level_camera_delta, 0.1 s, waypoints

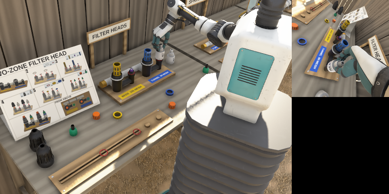R 134 829 1403, 0 100 1, -83 1 -56, 20, tips 16 28 124, 24 63 125, 7 64 125, -10 43 56, -22 42 51. Base. Camera 987, 4 65 76, 100 -6 0

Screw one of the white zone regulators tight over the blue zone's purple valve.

R500502500499500500485t501526491i499488496m499487495r500500500l501499501 B500500500
